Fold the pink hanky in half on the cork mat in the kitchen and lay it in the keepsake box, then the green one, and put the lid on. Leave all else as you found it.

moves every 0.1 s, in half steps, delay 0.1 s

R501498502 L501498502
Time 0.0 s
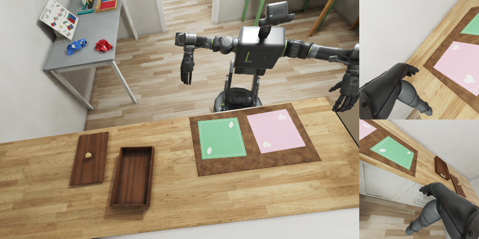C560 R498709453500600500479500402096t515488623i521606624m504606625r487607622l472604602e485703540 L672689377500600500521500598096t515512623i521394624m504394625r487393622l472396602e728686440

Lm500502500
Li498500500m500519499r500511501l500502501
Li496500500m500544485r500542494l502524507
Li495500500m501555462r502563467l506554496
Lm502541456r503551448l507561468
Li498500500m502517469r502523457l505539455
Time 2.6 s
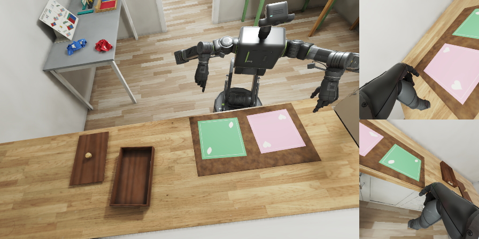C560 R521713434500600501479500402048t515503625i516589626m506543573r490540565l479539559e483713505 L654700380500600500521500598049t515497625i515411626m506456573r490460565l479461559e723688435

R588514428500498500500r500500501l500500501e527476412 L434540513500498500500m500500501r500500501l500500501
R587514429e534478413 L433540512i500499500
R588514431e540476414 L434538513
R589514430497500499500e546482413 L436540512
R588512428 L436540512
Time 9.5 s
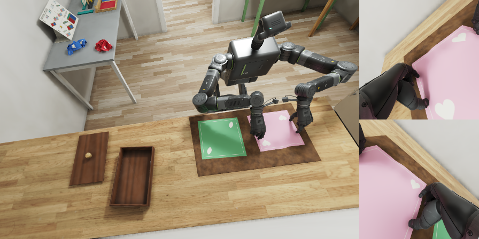C560 R591739361500600500514500401045t515503625i516583625m506543572r490540564l479539557e513715403 L646739369500600500487500599042t515492624i515415625m506456572r490460564l479461557e712700430

Rt501513500i500492500m500500497r500500497l501500498 Lt501489500i501511500m500500497r500500497
Rt500512499i500491499m500500497r500500497l500500498 Lt501490499i501510499m500500497r500500497l500500498
Rt501512499i501491499m500500497r500500497l500500498 Lt500490499i500510499m500500497r500500497l500500498
Rt501513499i501492499m500500497l500500498 Lt500491499i500510499m500500497l500500498
Rt501513499i501493499m501500497r500501497l500501498 Lt500491499i500510499m500500497r500499497l500499498
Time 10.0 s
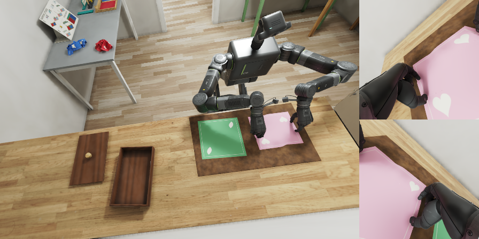C560 R591739361500600500514500401033t515511624i516574625m506543567r490540559l479540554e513715403 L646739369500600500487500599027t515482624i515424625m506456567r490460560l479460554e712700430

Rt501513499i500493499m501500497l500501498 Lt500493500i501510499m500500497l500499498
Rt501513499i500494499m500501498 Lt500494500i501510499
Rt501514499i500496500r499501499l500501499 Lt500495500i501510499m500499498r500499499l500499499
Rt501513499i500497500m500501499 Lt500495499i501509499l500499499
Rt501513499i500497500m500501499r500501499l500501499 Lt500494499i501506499r499499499
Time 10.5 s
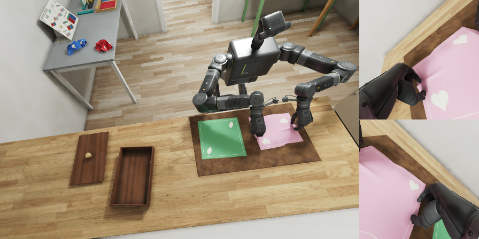C560 R591739361500600500514500401024t515516624i516566624m506544563r490541557l478541551e513714403 L645739369500600500487500599012t516472623i516435624m506456563r490459557l478459551e712700430

Rt501513499i500496500r500502499 Lt500494499i500505499r499499499
Rt501513499 Lt500494499r499498499
Rt501514498i500497499 Lt500493499i500503500
Rt501514498i500496499 Lt500493499
Rt501513498 Lt500492499i500503500
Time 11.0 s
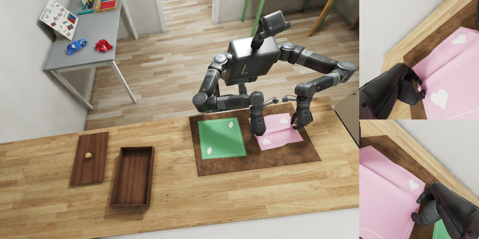C560 R591739362500600500514500401016t515522624i516561623m506545562r490543556l478542551e513714403 L645739369500600500487500599008t516471623i516441623m506455563r490457556l478458551e712700430

Li500503499
Rt501510499i501498500 Lt500491498i500504499
hold
Rt501510498i500497500
Ri500497500 Lt500494499i500502500
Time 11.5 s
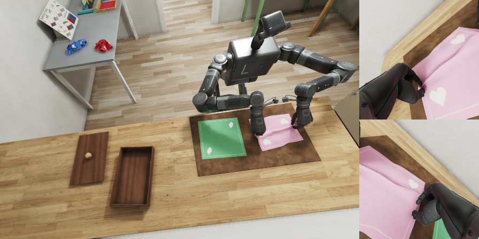C560 R591739361500600500514500401010t515526624i517558623m506545562r490543556l478542551e513715403 L645739369500600500487500599000t515466623i517445623m506455563r489457556l478458551e712700430

Rt501511498
Ri500497499
Rt500509498i500497499 Lt500494499i500502500
hold
Ri500498500 Lt500494499i500503500
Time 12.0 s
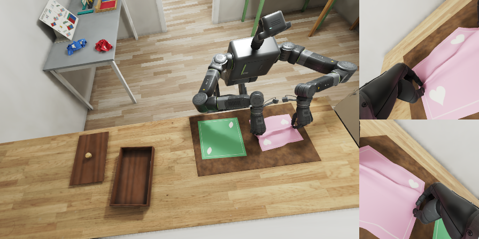C560 R591739361500600500514500401002t515532623i517554623m506545562r490543556l478542551e513715403 L645739369500600500487500599000t515464623i517447623m506455563r489457556l478458551e712700430

Rt501506499 Lt501493498
Rt501506499 Li501503499
Ri500498500 Lt501493498
Rt500507499
Li500503499
Ri500498499
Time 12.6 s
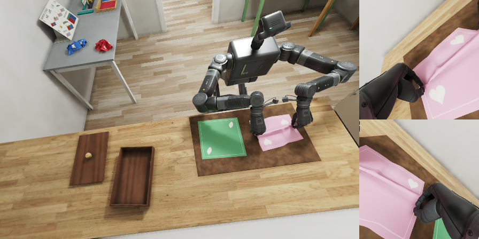C560 R591739361500600500514500401000t515535623i517551623m506545562r490543556l478542551e513715403 L645739369500600500487500599000t516463623i517448623m506455563r489457556l478458551e712700430

R499496498t501507498
R499478498t501507498i501498499 L500500500e501492502
R501466497t501502500i500501501m500500501r500500501l500500501 L500498500
R502468499t500490502i499513503m500499505r500499502
R502482499t500477502i498525503m500499508r500499505l501498505 L501496502
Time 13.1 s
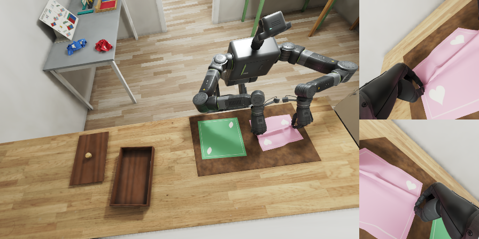C560 R591736360500600500514500401000t516538623i517552623m506545563r490543556l478542551e514713402 L645739369500600501487499599000t515463623i517448623m506455563r489457556l478458551e712699431

R502490499t499474501i498528501m500499509r500498505l501497507
R503494496i499520500r500499504
R503494496m500500504l500499504 L499496503
R503496496r500500502 L499494503
R503496496r500500502
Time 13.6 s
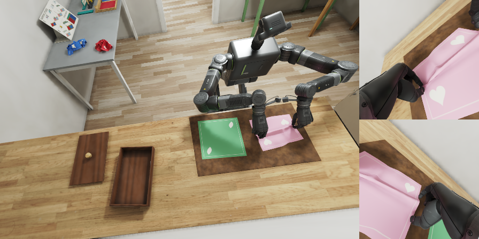C560 R591734359500600500514500401036t515512624i515582625m506544574r490541562l478539558e515711402 L646739369500600500487500599000t515462623i517448623m506455563r489457556l478458551e712699431

R503496496r500500502
R503496496r500500502
R503494496 L498496501
R503494496r500499501
R503494496r500499501
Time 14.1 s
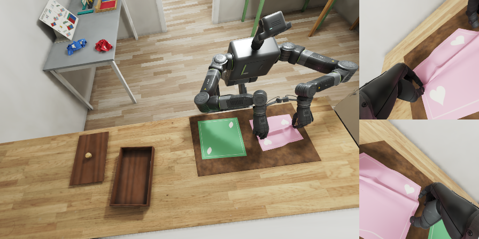C560 R592733358500600500514500401037t515511624i515583625m506544574r490541565l478539559e516711401 L645738369500600500487500599000t515462623i517448623m506455563r489457556l478458551e712699431

R503496496 L501496502
R501498497
R501502497
R501510497
R500522500
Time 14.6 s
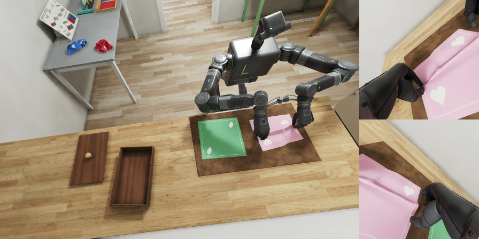C560 R592733357500600500514500401037t515511624i515583625m506544574r490540566l478539559e517711401 L646738369500600500487500599000t515462623i517448623m506455563r489457556l478458551e712698431

R499530503
R499532503
R499526503
hold
hold
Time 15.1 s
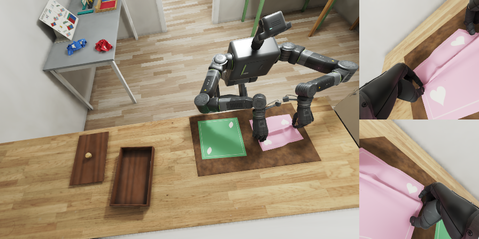C560 R593739357500600500514500401037t515511624i515583625m506544574r490540566l478539559e516714402 L646738369500600500487500599000t515462623i517448623m506455563r489457556l478458551e712698431

hold
L498498501
Rt500505500i500495500
R501504502
hold
Ri500495500
hold
Rt501500500i500495500
hold
Ri501495500
Ri501495500
hold
Ri500495500
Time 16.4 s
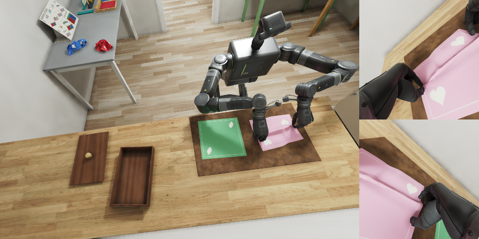C560 R593739357500600499514499401036t514510624i514579626m506544574r490540566l478539559e516714402 L645738369500600500487500599000t515462623i517448623m506455563r489457556l478458551e712698431

hold
Ri500495500
hold
Rt501504500i501496499
Rt501509500i501492499m500500498r500500498l501501499
Rt502512500i502489499m500500497r500500497l501501497
Rt502512499i501491499m500500497
Rt502513499i501493499m500500497r500500497l501500497
R499504498500500500500t501513499i500495499m500500497r500500497
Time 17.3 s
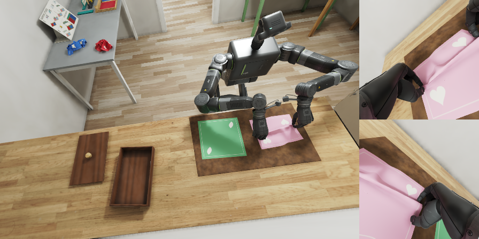C560 R593739357500600500514500401028t514514624i516569624m506544571r490540563l479540557e516714402 L645738369500600500487500599000t515462623i517448623m506455563r489457556l478458551e712698431

Rt501512499i500496500m500500497l500500498
Rt501512499i500496500m500500497r500500497l500500498
R500504500t501512499i500496500m500500497l500500498
Rt501512498i500496499m500500497r500501497l500501498
Rt501512498i500496499m500500497l500501498
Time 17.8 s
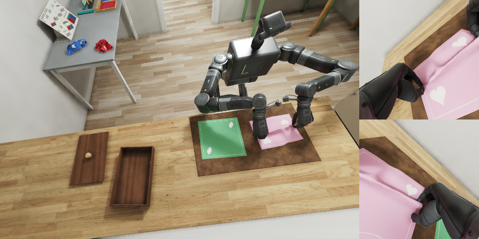C560 R593739357500600501514501401019t514520624i516563624m507544567r490540559l479540553e516714401 L645738369500600500487500599000t515462623i517448623m506455563r489457556l478458551e712698431

Rt501511498i500497499
Ri500498500m500501498r499501499l500501499
Rt501509499i500498500
Ri500498500r500501499l500501499
Rt501508499i500498500r500501499
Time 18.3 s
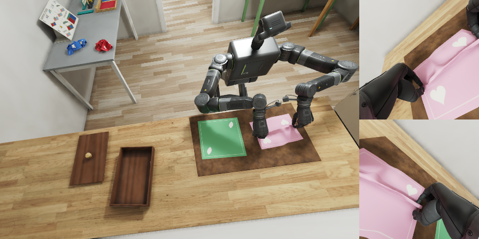C560 R593739357500600501514501401010t515527623i516558623m507545563r490541557l478541551e516714401 L645738369500600500487500599000t515462623i517448623m506455563r489457556l478458551e712698431

Rt501508499i500497500
Rt501508499r500501499
Rt501508498i500497499
Rt501509498i500497499
Ri500497499
